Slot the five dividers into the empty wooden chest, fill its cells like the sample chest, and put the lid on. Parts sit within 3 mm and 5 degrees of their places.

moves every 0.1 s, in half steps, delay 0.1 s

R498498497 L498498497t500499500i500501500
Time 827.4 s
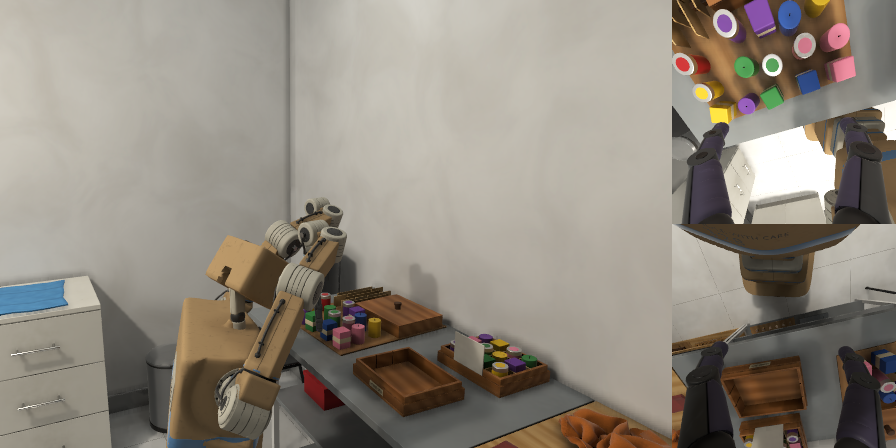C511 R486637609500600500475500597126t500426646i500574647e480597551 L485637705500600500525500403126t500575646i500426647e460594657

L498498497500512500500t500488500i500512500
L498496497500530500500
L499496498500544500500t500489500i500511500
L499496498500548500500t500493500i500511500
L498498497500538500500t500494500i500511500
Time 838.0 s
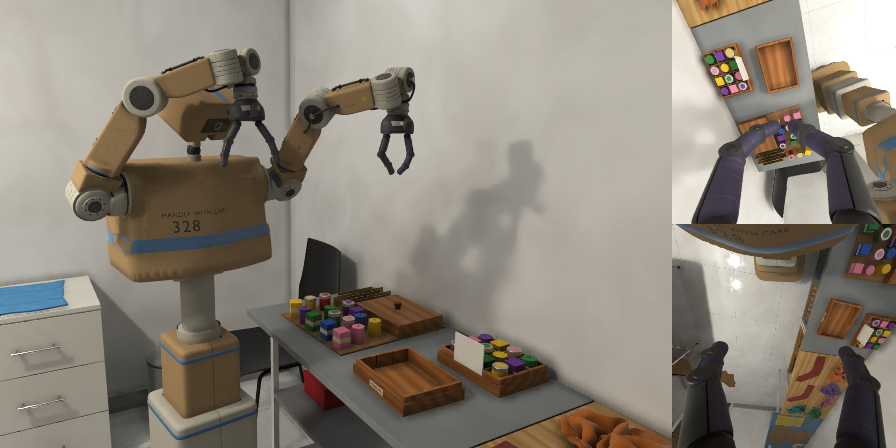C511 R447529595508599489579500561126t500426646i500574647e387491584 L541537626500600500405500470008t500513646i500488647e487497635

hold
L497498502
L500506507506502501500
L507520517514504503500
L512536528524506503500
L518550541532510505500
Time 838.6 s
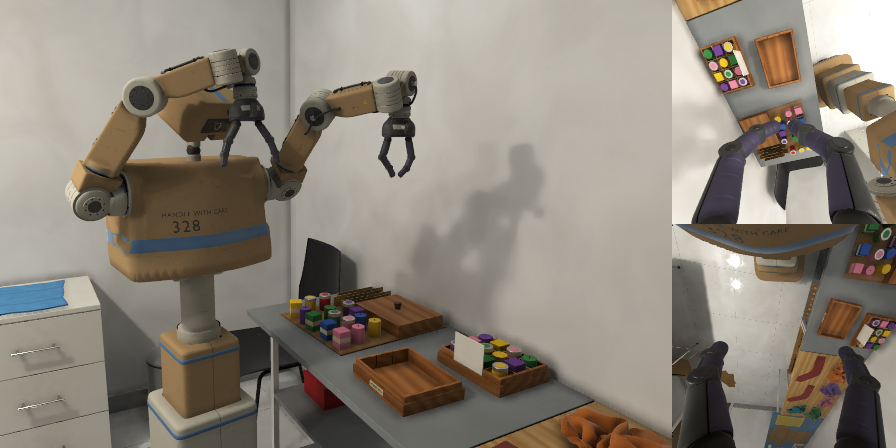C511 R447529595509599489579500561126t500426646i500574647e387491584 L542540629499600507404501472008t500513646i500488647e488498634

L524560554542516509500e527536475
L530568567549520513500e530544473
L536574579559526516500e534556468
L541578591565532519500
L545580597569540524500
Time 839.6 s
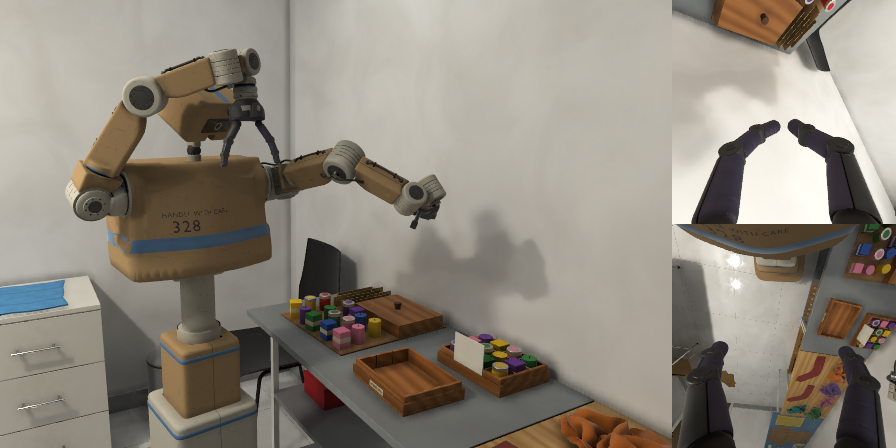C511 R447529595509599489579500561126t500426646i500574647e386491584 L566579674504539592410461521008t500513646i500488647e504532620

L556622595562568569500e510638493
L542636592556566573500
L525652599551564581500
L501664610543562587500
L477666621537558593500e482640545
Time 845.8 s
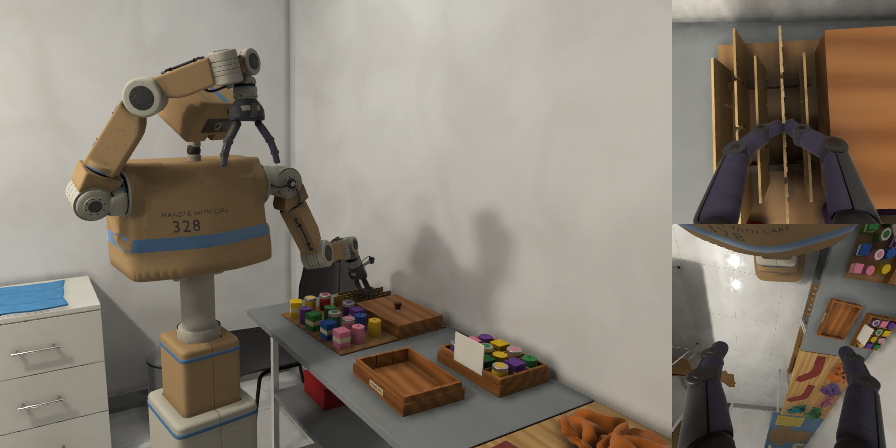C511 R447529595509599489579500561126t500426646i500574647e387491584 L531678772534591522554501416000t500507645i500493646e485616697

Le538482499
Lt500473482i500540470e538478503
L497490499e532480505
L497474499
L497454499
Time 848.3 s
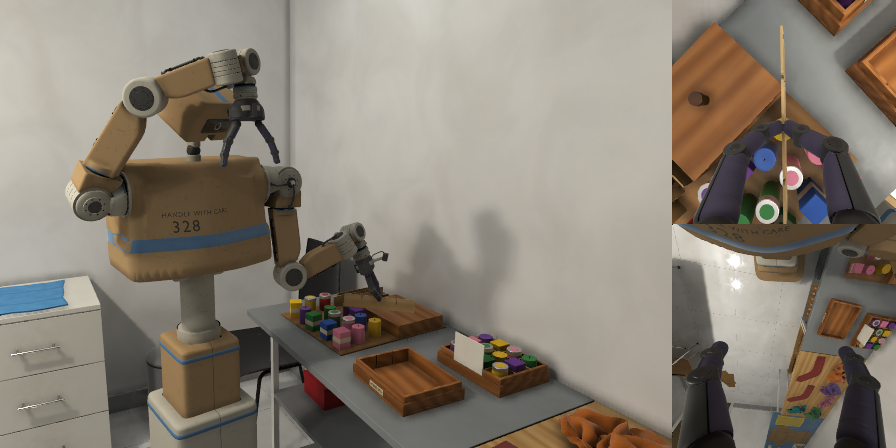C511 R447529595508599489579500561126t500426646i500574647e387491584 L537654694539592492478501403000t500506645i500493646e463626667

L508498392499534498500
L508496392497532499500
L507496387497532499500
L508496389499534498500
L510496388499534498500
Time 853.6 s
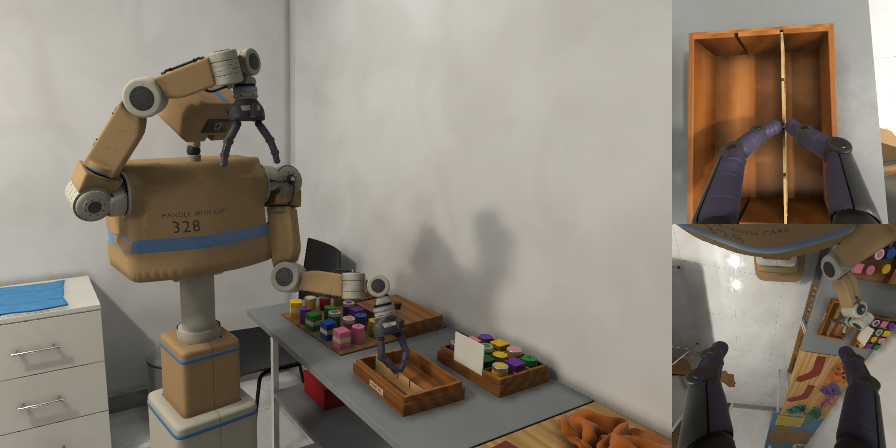C511 R447529595508599489579500561126t500426646i500574647e387491584 L545674611523591466413504451002t500509645i500490646e466621647

L515460581500476500500t500503501
L520476599500472500500i500498501
L518490610498470501500
L517494613500470500500
L513496614501470502500
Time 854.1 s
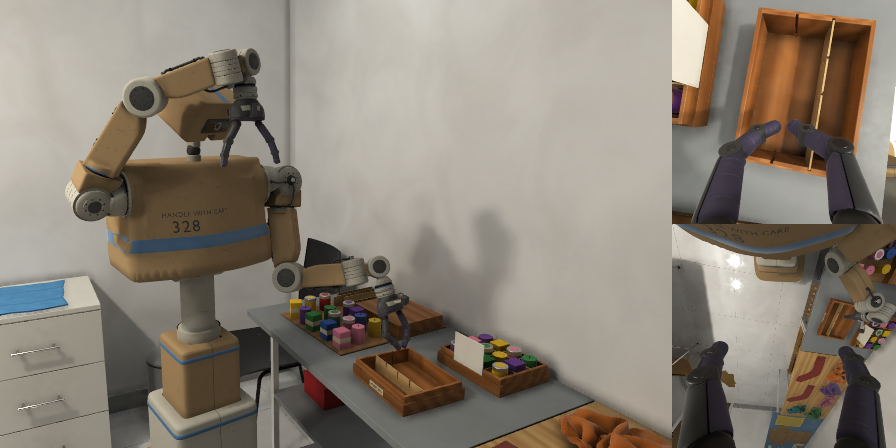C511 R447529596508599489579500561126t500426646i500574647e387491584 L550666632530591471425504434007t500512646i500489646e465623652

L511498615501470502500
L507498615500470500500
L506496614500470500500
L503496613500470500500
L498498614503470501500
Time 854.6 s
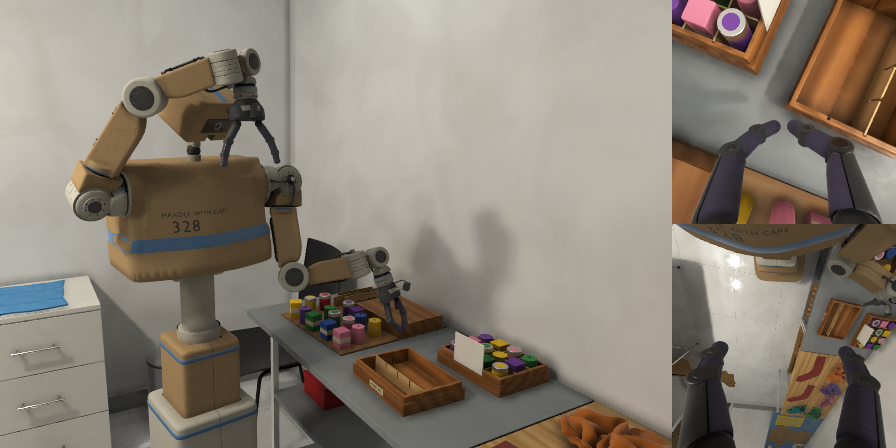C511 R447529595508599489579500561126t500426646i500574647e387491584 L553666661535591479445502416007t500512646i500488647e469622653

L495498616503470501500
L493498617501470502500
L490496612500470500500
L487496614500468500500
L484496614500470500500
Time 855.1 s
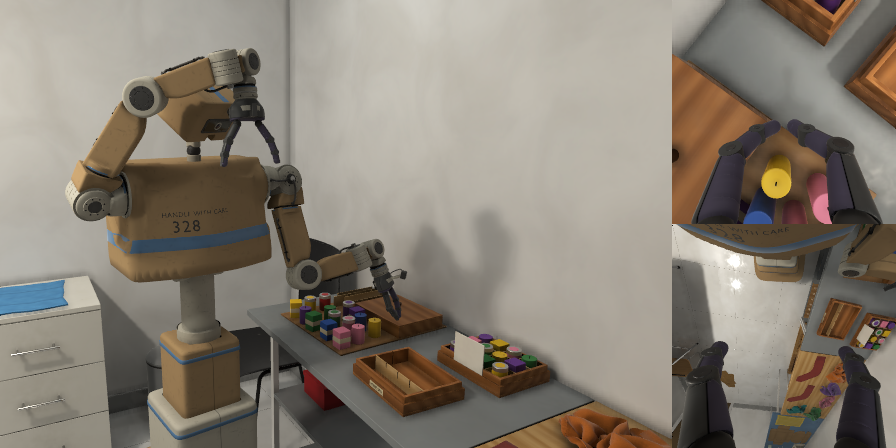C511 R447529595509599489579500561126t500426646i500574647e387491584 L552666691539591489469502405007t500512646i500488647e476622658

L481496613500470500500
L476496612501470502500
L472498614501470502500
L470498611502470499500
L467496610502470499500
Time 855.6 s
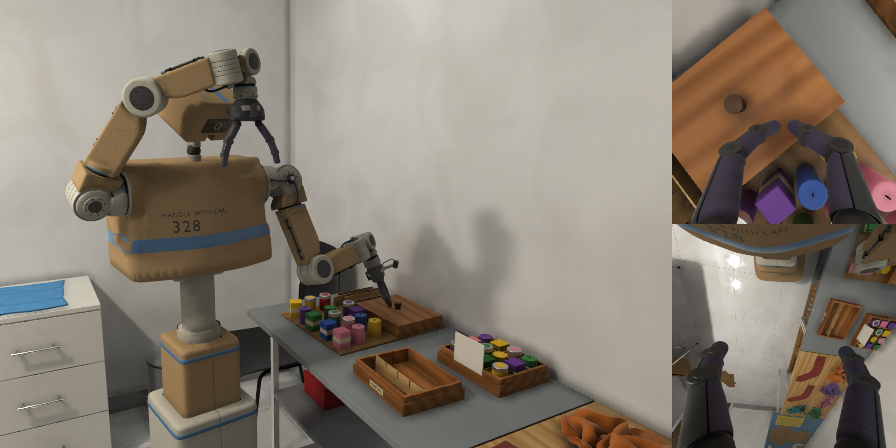C511 R447529595509599489579500561126t500426646i500574647e387491584 L548666718540592498493501400007t500512646i500488647e485621668

L465496610501470502500
L462496609501470502500
L460496606500470500500
L458496607500470500500
L456496604500470500500
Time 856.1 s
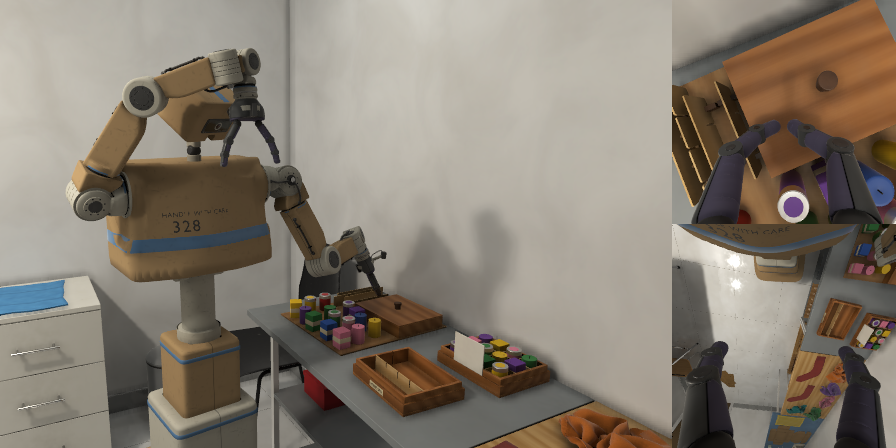C511 R447529595509599489579500561126t500426646i500574647e387491584 L540666747540591509520501402007t500512646i500488647e490618683

L451496604501470502500
L449502601501470502500
L449508596500470500500
L459516572502476499500
L471522548503484501500
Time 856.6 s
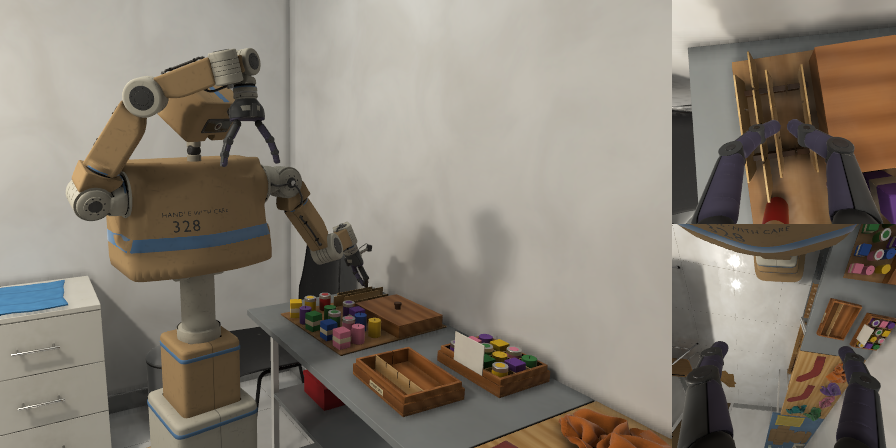C511 R447529595509599489579500561126t500426646i500574647e387491584 L527667777536592518547499412007t500512646i500488647e492611701

L485522522501492502500
L494516506
L499508498
L498504497
hold
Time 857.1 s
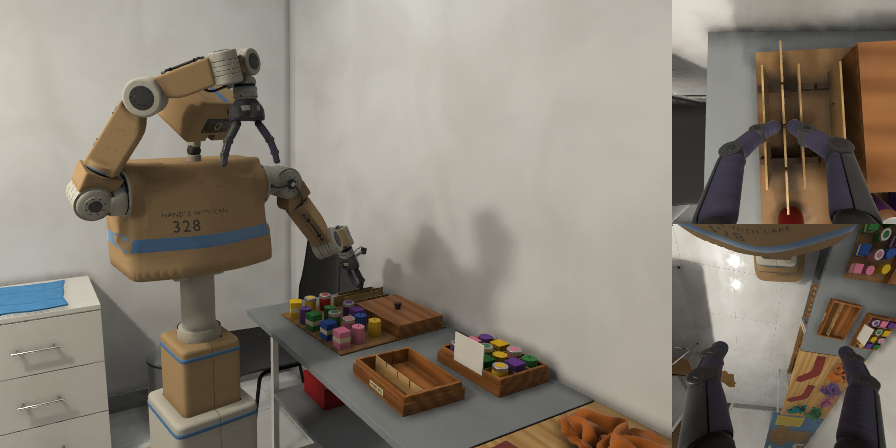C511 R447529595509599489579500561126t500426646i500574647e387491584 L524672783534592521554500416007t500512646i500488647e492609705

L497498499
hold
hold
L497510499
L497522499502498499500
L499522498
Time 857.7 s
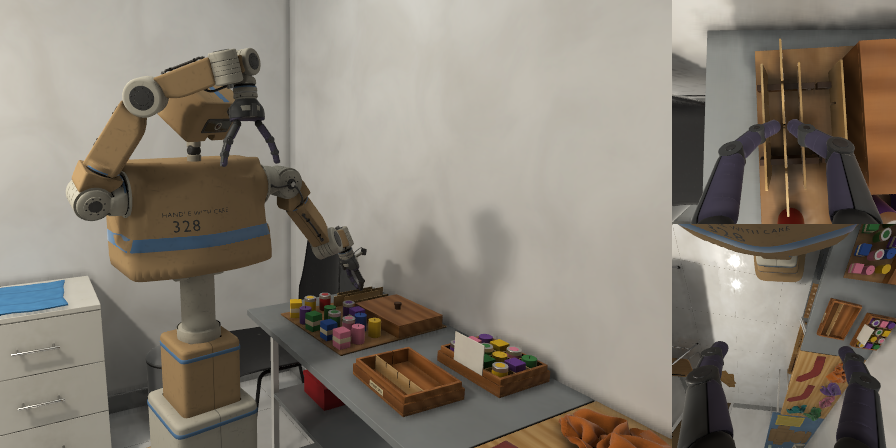C511 R447529595509599489579500561126t500426646i500574647e387491584 L524674783534592522554500416007t500512646i500488647e492609706

L498518497
L497510499
hold
hold
hold
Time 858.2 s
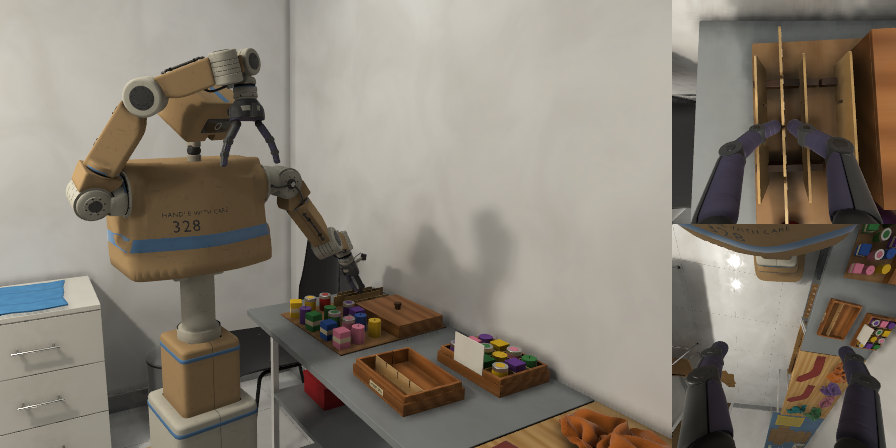C511 R447529595508599489579500561126t500426646i500574647e387491584 L524678783534591522554500416007t500512646i500489647e492609706

Lt500496500i500505500
hold
Lt500496500i500505500
Lt500495500i500502500
L497486499t500490495i500516492
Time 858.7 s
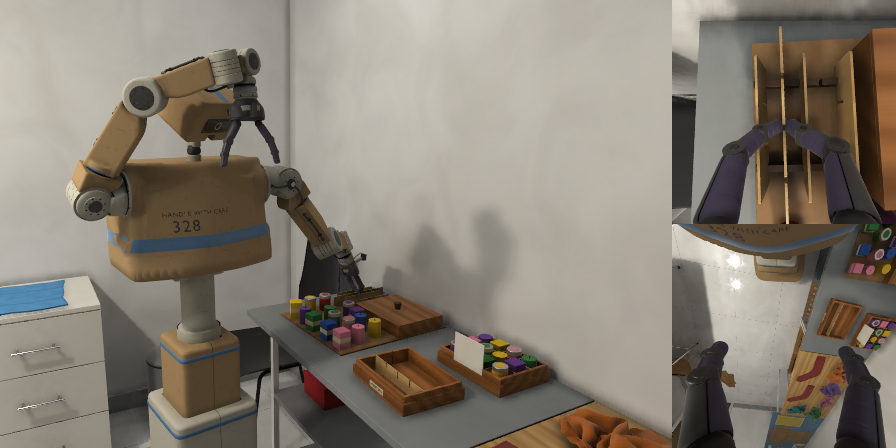C511 R447529595508599489579500561126t500426646i500574647e387491584 L524678783534591523554501416001t500509646i500492647e492609706

L497472499t500479488i500532480
L497454499t500472480i500543466
L497436499t500473482i500541468
L497426499t500473482i500541468
L497422499
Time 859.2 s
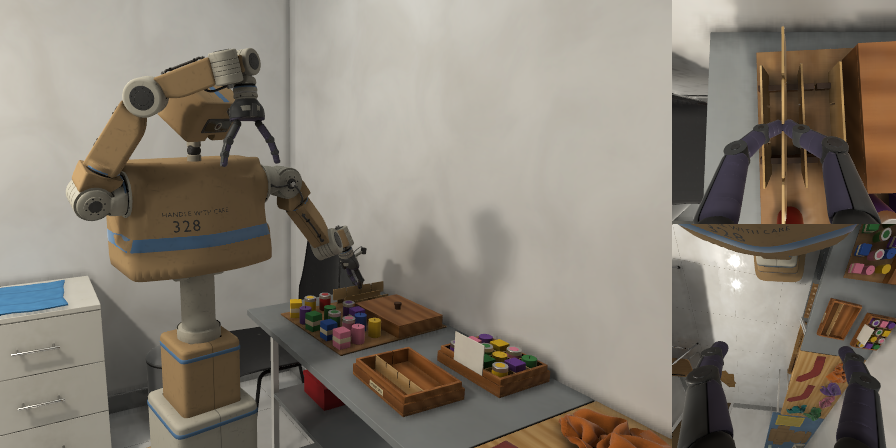C511 R447529595508599489579500561126t500426646i500574647e387491584 L524670783534591523554501416000t500506645i500493646e492609704

L502430484497506499500
L507442457497516499500
L513460425500526500500
L518478400500530500500
L522490387500534500500
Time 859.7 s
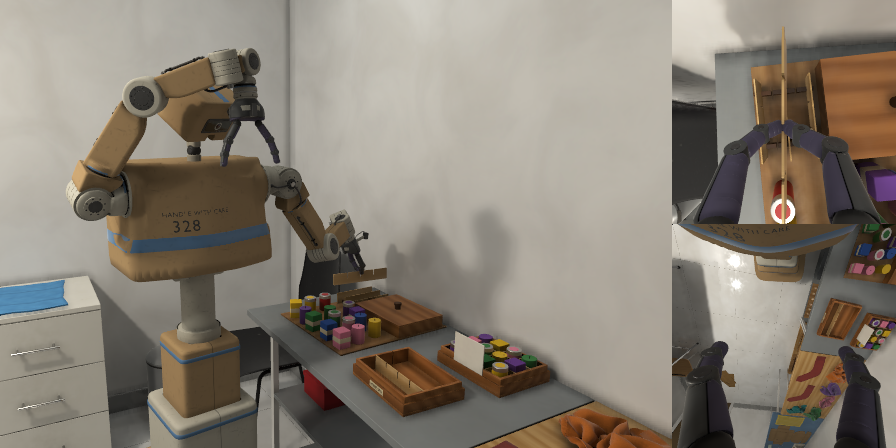C511 R447529596508599489579500561126t500426646i500574647e387491584 L525655777535591520549500413000t500506645i500493646e488613701

L522496385497534499500
L521498383497534499500
L520500386497534499500
L522500385499534498500
L522498385499534498500e485512431
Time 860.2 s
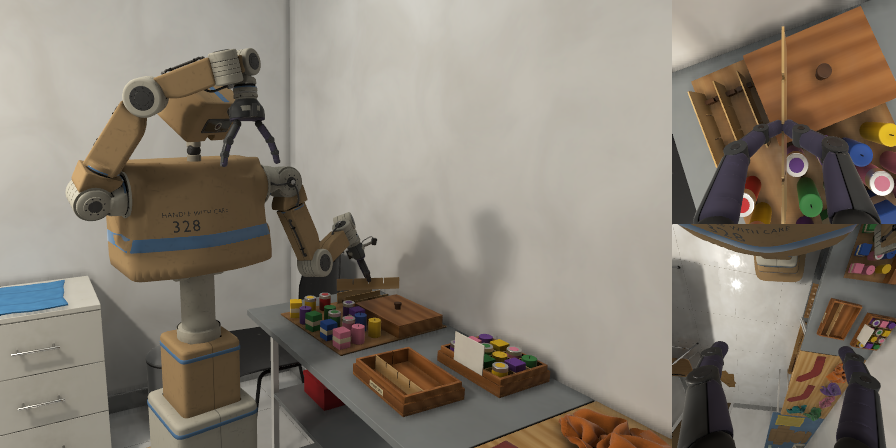C511 R447529595508599489579500561126t500426646i500574647e387491584 L531653745539592508519501402000t500505645i500493646e482621683

L522498385500534500500e484508436
L522498387498534501500
L522498385497534499500
L522498385497532499500
L522498387499532498500
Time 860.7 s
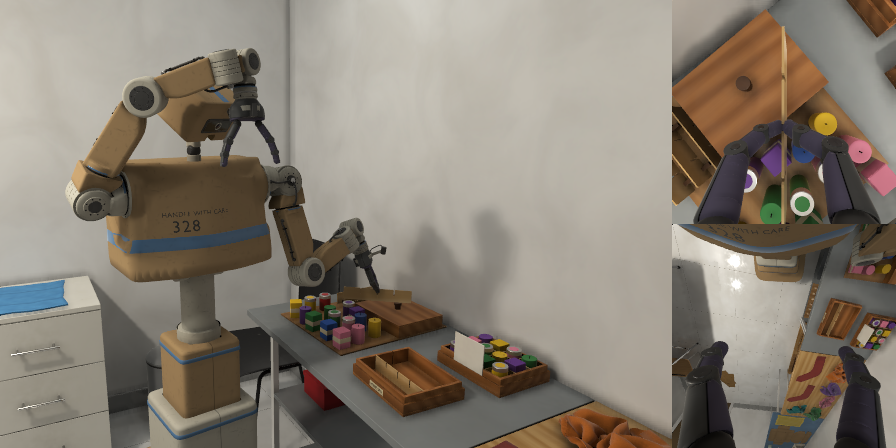C511 R447529595508599489579500561126t500426646i500574647e387491584 L538653715540592496489501401000t500505645i500493646e476623668

L522498387499534498500
L521496390499534498500
L522496387497532499500
L522496385497532499500
L522498387499532498500
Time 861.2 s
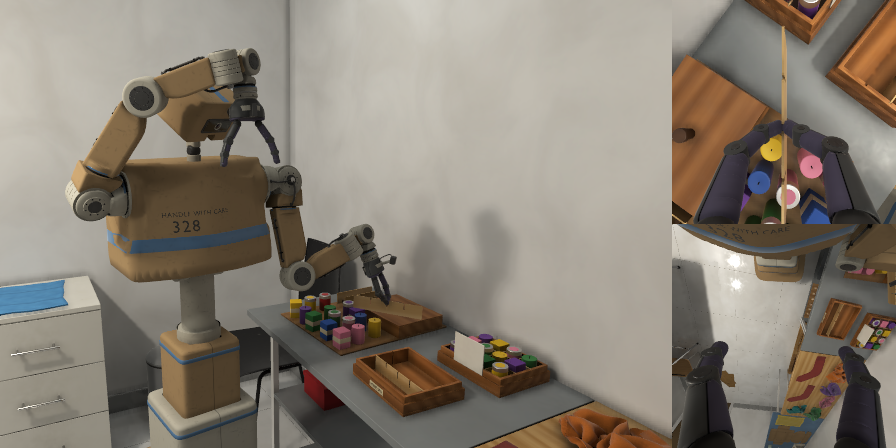C511 R447529595508599489579500561126t500426646i500574647e387491584 L544653685537592485460501408000t500505645i500493646e470624658

L523498389499532498500
L523496386499534498500
L522496387498534501500
L523496386498534501500
L523496386499532498500
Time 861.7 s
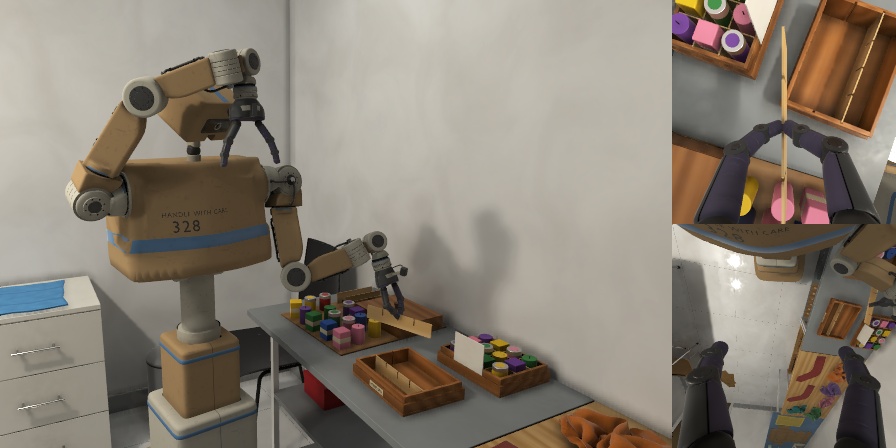C511 R447529595509599489579500561126t500426646i500574647e387491584 L550654655531592475435501424000t500505645i500493646e470623655

L523496386499532498500
L523500386499532498500
L523508389497532499500
L519520409497528499500
L511534445499520498500
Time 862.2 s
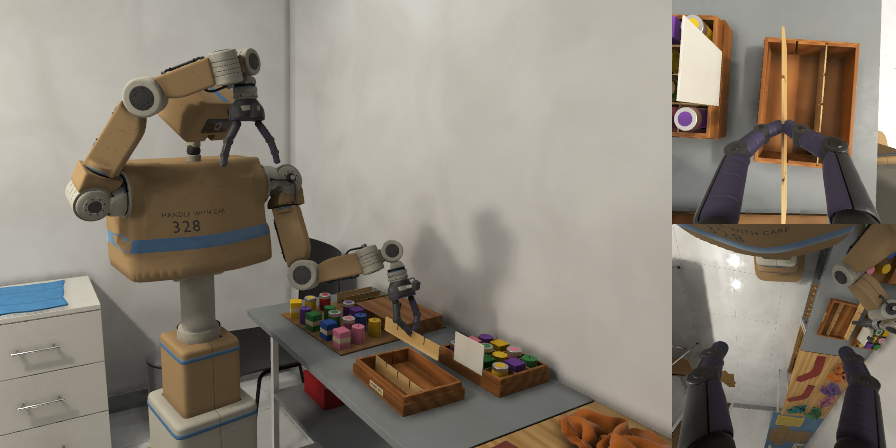C511 R447529595509599489579500561126t500426646i500574647e387491584 L556655625522592467416500445000t500505645i500493646e478619649

L503538479499510498500
L498530497
L498518501
L498508501
L498504501
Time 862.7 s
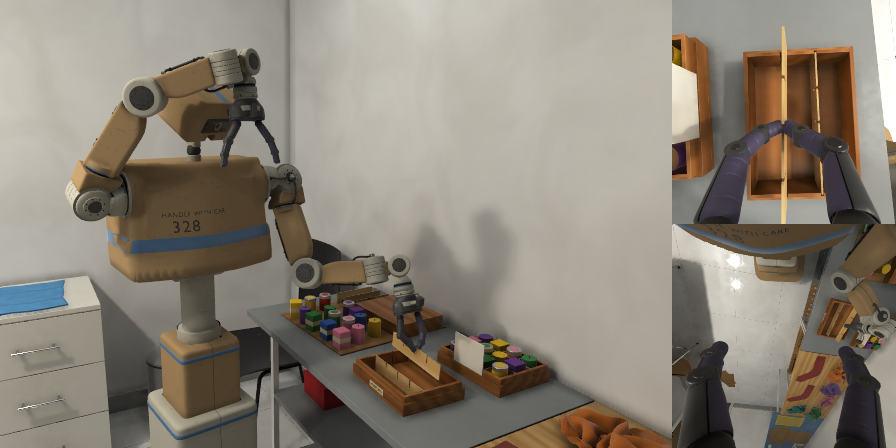C511 R447529596509599489579500561126t500426646i500574647e387491584 L558663617519591464411500454000t500505645i500493646e479617646

L497502502
hold
hold
hold
hold
L497500499507496496500
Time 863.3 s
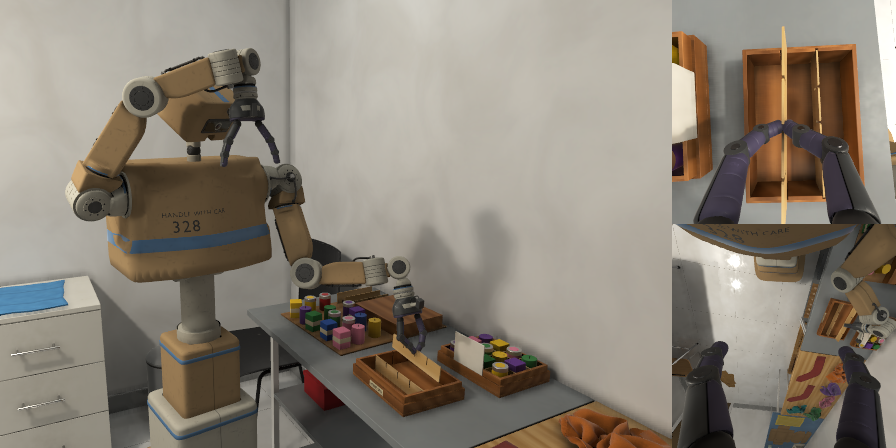C511 R447529595508599489579500561126t500426646i500574647e387491584 L558664617519591464411500453000t500505645i500493646e479618646

L499504498512492490500t500474483i500542467
L496508498509494492500
L497512499
L498510497
L499506496499500498500
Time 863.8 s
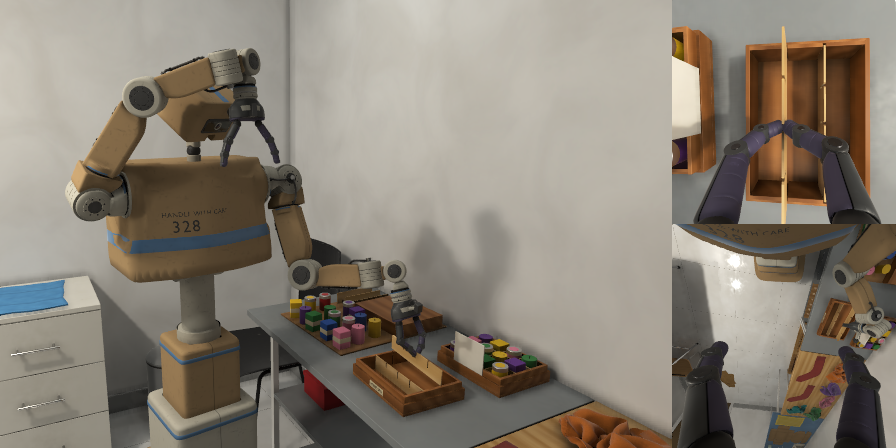C511 R447529595509599489579500561126t500426646i500574647e387491584 L558667617524592471413507450000t500506645i500493646e478620650

L497508499496500498500
L496514505492500496500
L495510503
hold
hold
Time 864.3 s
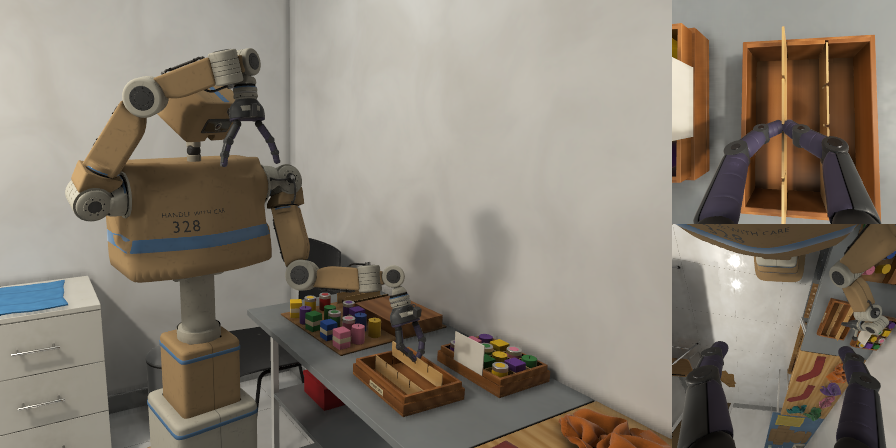C511 R447529595508599489579500561126t500426646i500574647e387491584 L558670617526591467414507450000t500506645i500493646e475619648

hold
L497512502
L497526502
L498530501
L497526499
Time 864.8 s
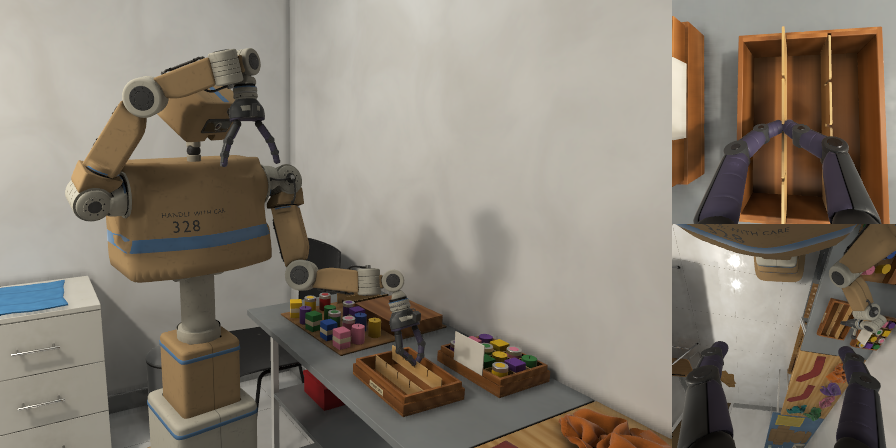C511 R447529595508599489579500561126t500426646i500574647e387491584 L558674617526591467414507450000t500506645i500493646e475619648

L497518499
L496512501
hold
hold
L498498501t500480488i500534477
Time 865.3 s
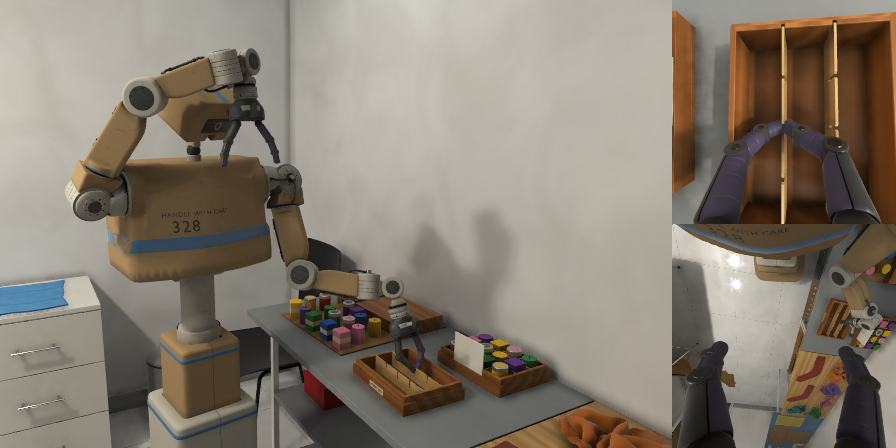C511 R447529595509599489579500561126t500426646i500574647e387491584 L558678617527591467414507450000t500506645i500493646e475619648

Lt500493497i500513494
Lt500501500i500499500
Lt500503500i500497500
Lt500505500i500495500
Lt500513500i500488499
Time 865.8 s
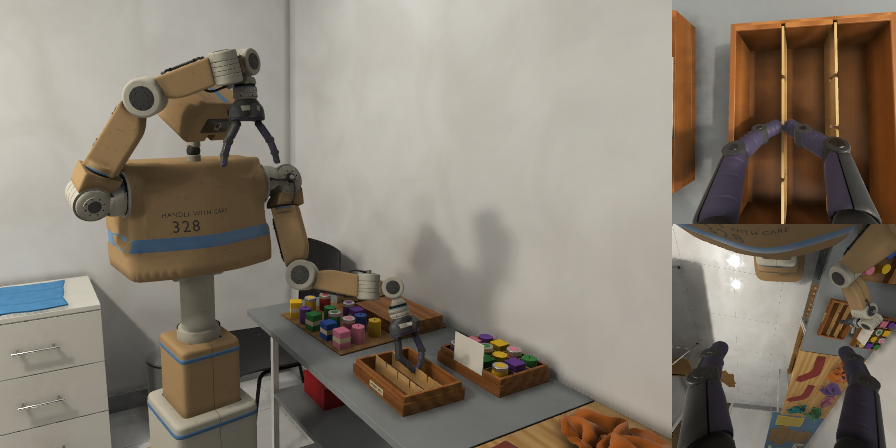C511 R447529595509599489579500561126t500426646i500574647e387491584 L558678617526591467414507450001t500508645i500491647e475619648

Lt500513501i500488500
Lt500508501i500492500
hold
hold
L497494499
L497482499
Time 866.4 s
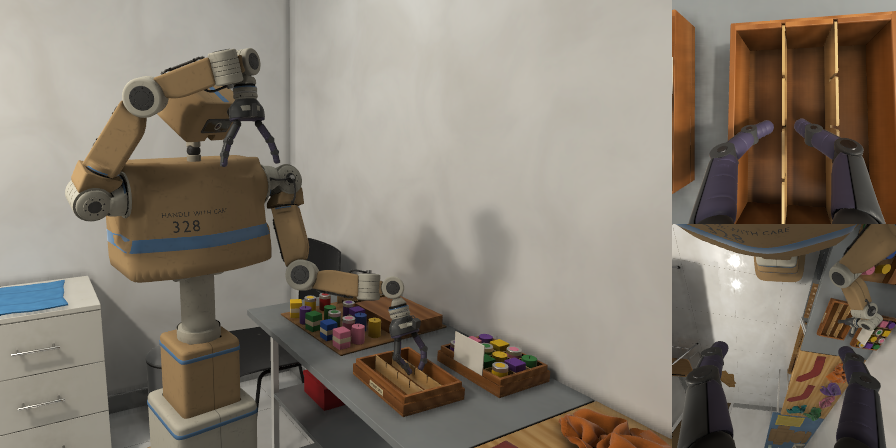C511 R447529595509599489579500561126t500426646i500574647e387491584 L558678617526591467414507450024t500520646i500480646e475619648

L497468499
L498450501
L497440507500498500500
L493442529500488500500
L486454559500478500500
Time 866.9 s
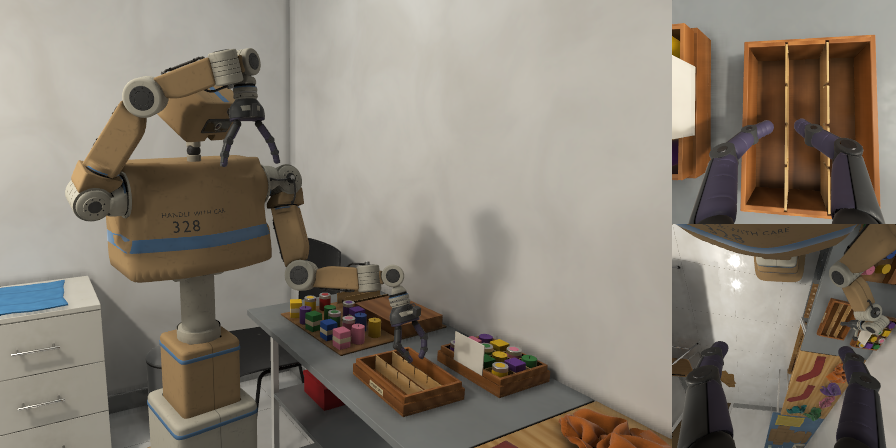C511 R447529595508599489579500561126t500426646i500574647e387491584 L558668618527591468414507449024t500520646i500480646e475619648

L482470586498472501500
L479484603499468503500
L479494610499466503500
L480496611501466502500
L481498609500466500500
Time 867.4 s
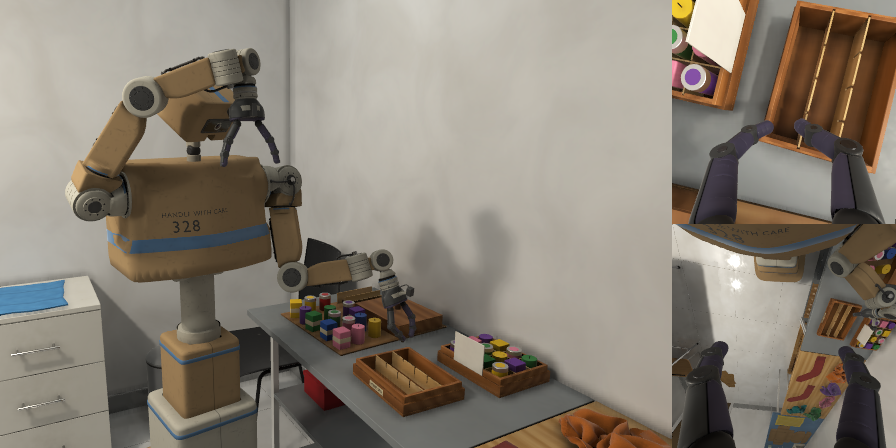C511 R447529596508599489579500561126t500426646i500574647e387491584 L554663643534591475431505428024t500520646i500480646e468623653

L480498611500466500500
L480498611499464503500
L480496611499464503500
L482496610500466500500
L480498611500466500500
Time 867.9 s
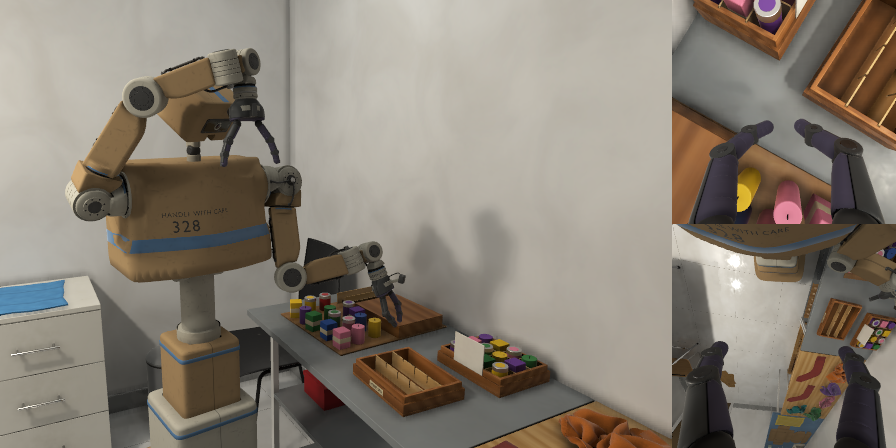C511 R447529595508599489579500561126t500426646i500574647e387491584 L549663672539591485457504410024t500520646i500480646e465623655

L480498611501466502500
L480498611501466502500
L480496611501466502500
L480496614500464500500
L480498611500466500500
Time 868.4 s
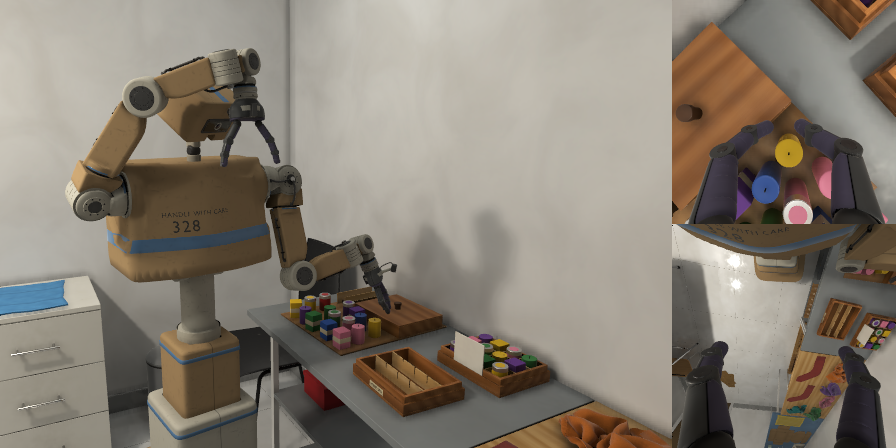C511 R447529595509599489579500561126t500426646i500574647e387491584 L545663701541591497486503401024t500520646i500480646e471623658

L480498611500464500500
L480496611500464500500
L478496613500464500500
L478496613498466501500
L478496613498466501500
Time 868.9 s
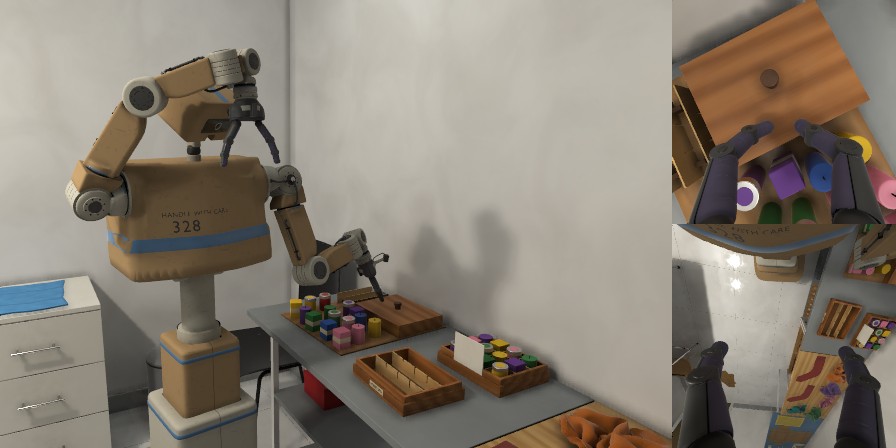C511 R447529595509599489579500561126t500426646i500574647e387491584 L540663730540591508517501402024t500520646i500480646e480622668

L482496610500466500500
L480498611501464502500
L480506607500466500500
L481516601500468500500
L486530569500476500500e516482539
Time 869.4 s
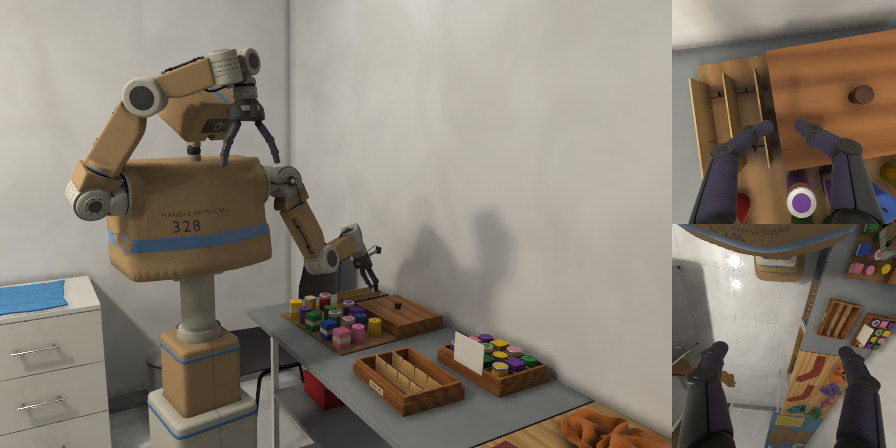C511 R447529595509599489579500561126t500426646i500574647e387491584 L536664759536591518546499411024t500520646i500480646e488618686

L492538534503486501500
L495534511503494501500
L497522499
L498510497
L498504497
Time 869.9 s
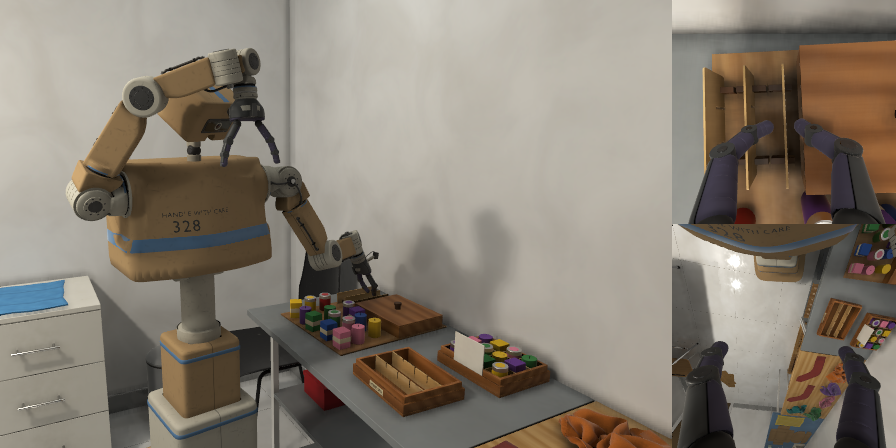C511 R447529595508599489579500561126t500426646i500574647e387491584 L535673766534592522554500416024t500520646i500480646e491615691

L497500499
hold
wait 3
L496504505
L497512509
L497514507
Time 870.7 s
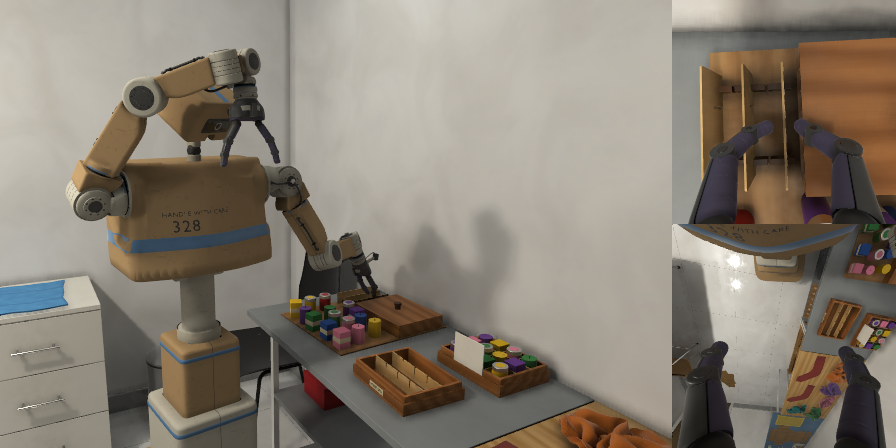C511 R447529595508599489579500561126t500426646i500574647e387491584 L534674766534592522554500416024t500520646i500480646e491615691

L498512501
L501506494
L505500489
L507498486
L506498487
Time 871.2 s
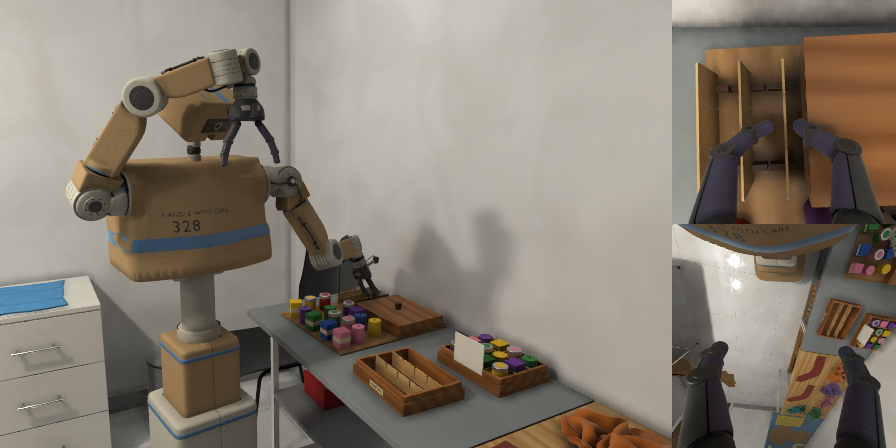C511 R447529595509599489579500561126t500426646i500574647e387491584 L535677766534591522554500416022t500519646i500480646e492615691

L498498497
L493498507
L492498510t500502500
Lt500501500
hold
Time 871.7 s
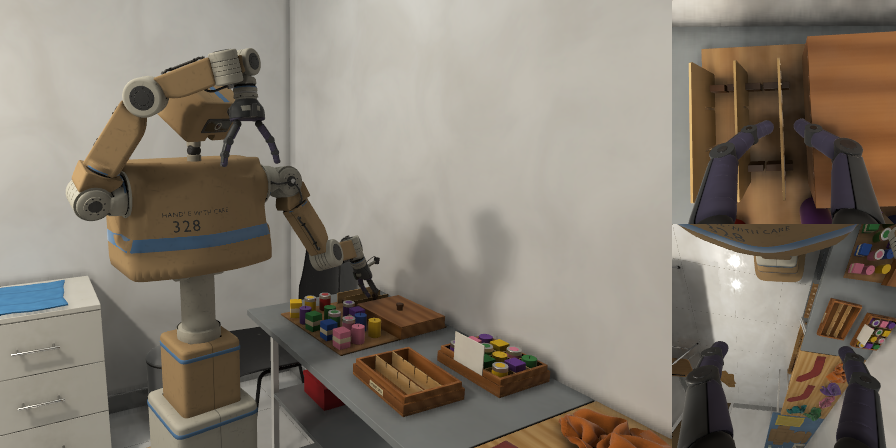C511 R447529595508599489579500561126t500426646i500574647e387491584 L535677766534592522554500416023t500520646i500480646e492615691

Lt500499500
Lt500498500i500502500
L496500501t500495500i500504500
L495504503
L497504502t500495500i500504500
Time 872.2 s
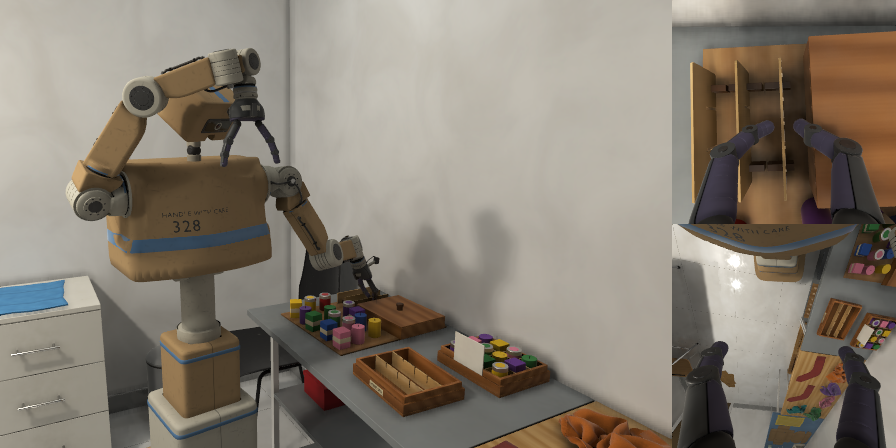C511 R447529595508599489579500561126t500426646i500574647e387491584 L535677766534592522554500416021t500519646i500481646e492615691

L498504501t500496500i500504500
L497504499i500504500
Lt500496499i500507498
Lt500499500i500501500
L497498499t500496499i500505499
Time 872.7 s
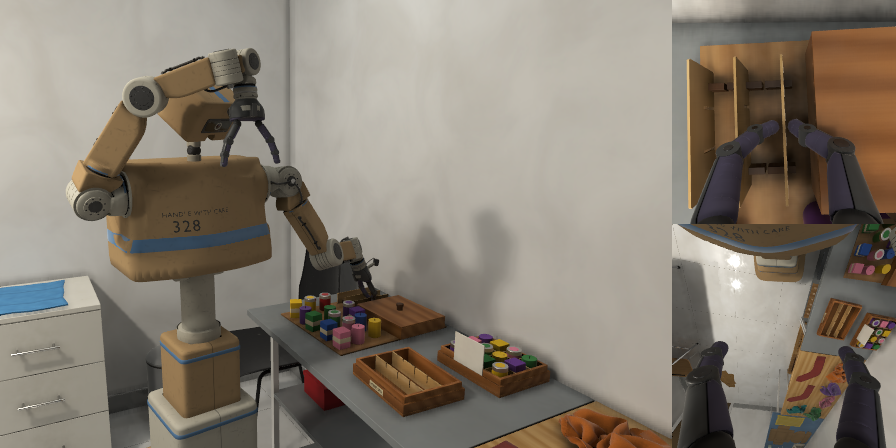C511 R447529595508599489579500561126t500426646i500574647e387491584 L535679767534592522554500416009t500513646i500487646e492615691

Lt500501500i500499501
hold
Lt500502501
Lt500497501i500504501
hold
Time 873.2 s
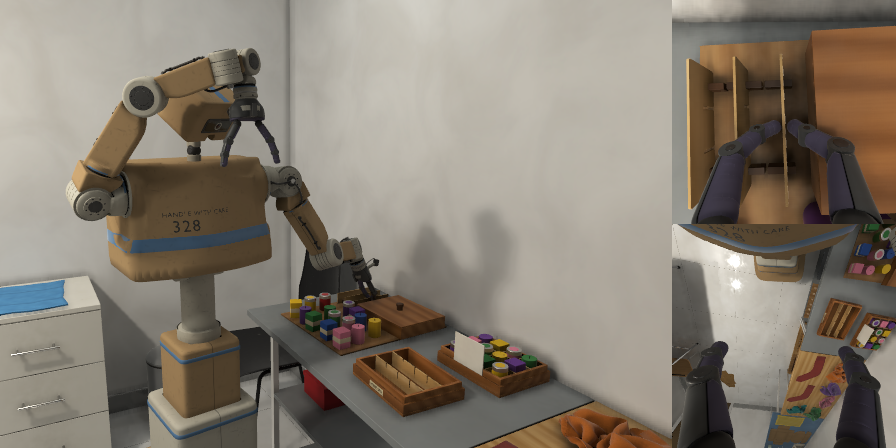C511 R447529595508599489579500561126t500426646i500574647e387491584 L535679766534591522554500416007t500512646i500489646e492615691

Lt500495500
hold
Lt500490495i500515492
Lt500480488i500531480
Lt500471480i500542467
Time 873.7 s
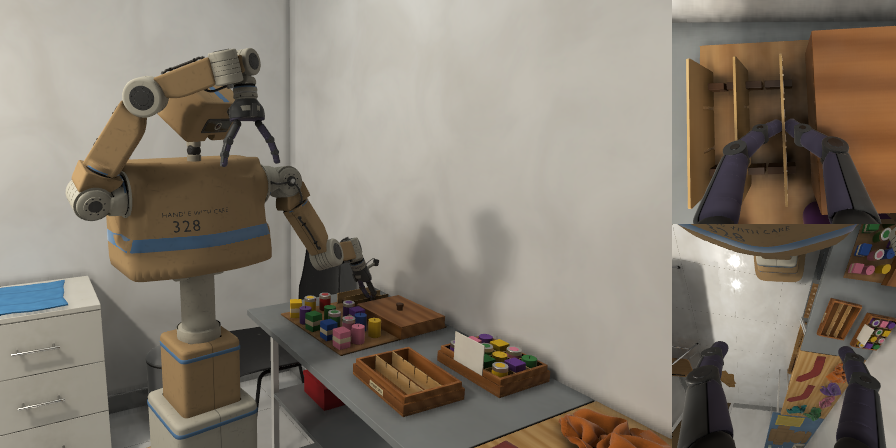C511 R447529595508599489579500561126t500426646i500574647e387491584 L535679766534592522554500416000t500508646i500492647e492615691

Lt500472481
L497490499t500473482i500540469
L497474499
L497456499499500498500
L497440499
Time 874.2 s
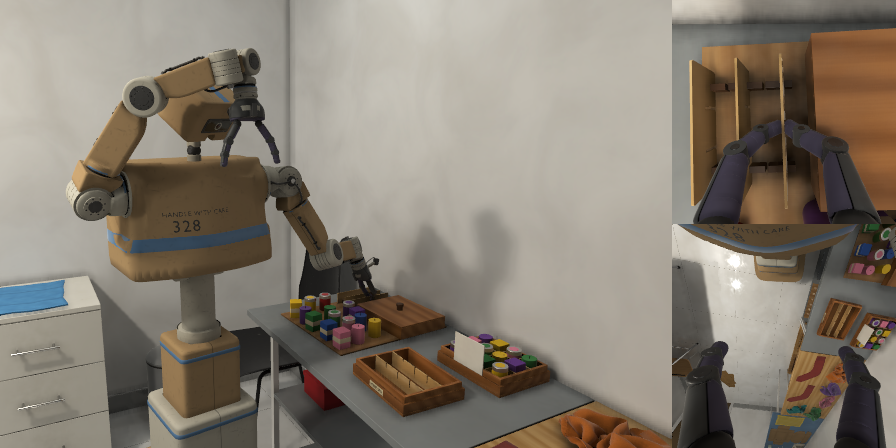C511 R447529595508599489579500561126t500426646i500574647e387491584 L535677766534591522554501416000t500506645i500493646e492615691

L498428501
L498424501
L498426489500500500500
L502440463
L507456431
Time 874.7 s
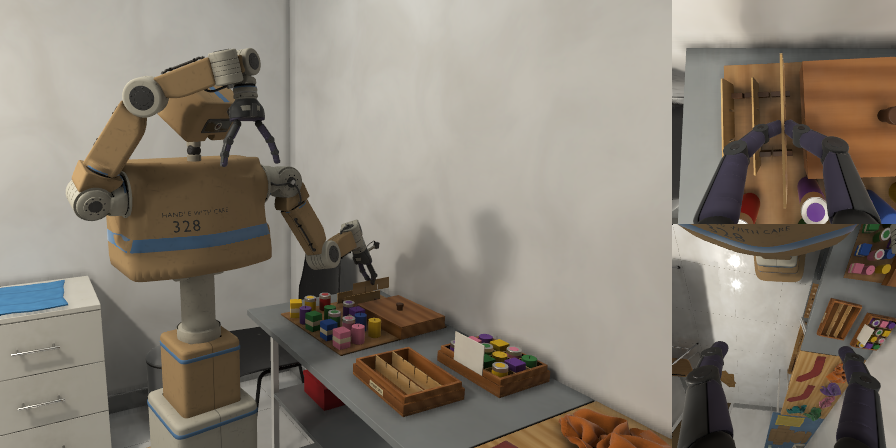C511 R447529595508599489579500561126t500426646i500574647e387491584 L535660766534591522554500416000t500506645i500493646e489616692

L511474404500502500500
L514488390
L515494385
L515498385497504499500
L515498385
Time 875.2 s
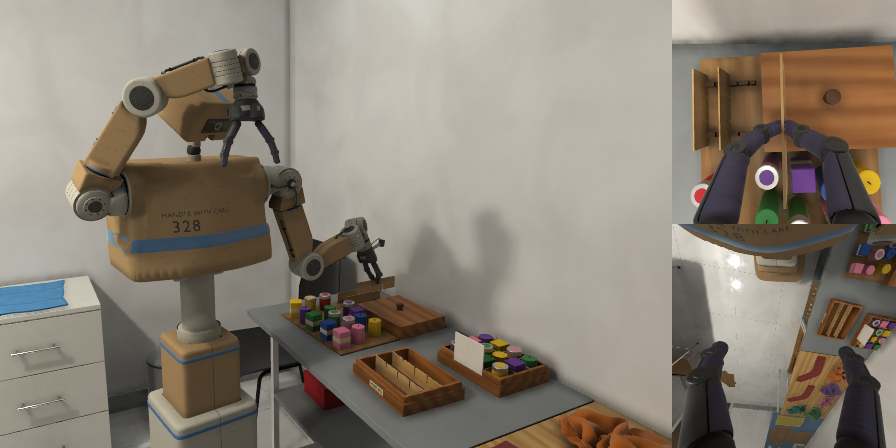C511 R447529595508599489579500561126t500426646i500574647e387491584 L539654742534591523554501416000t500506645i500493646e474623687

L516498382
L515498385499502498500
L515498385
L515496385497502499500
L514496383497504499500e525480546
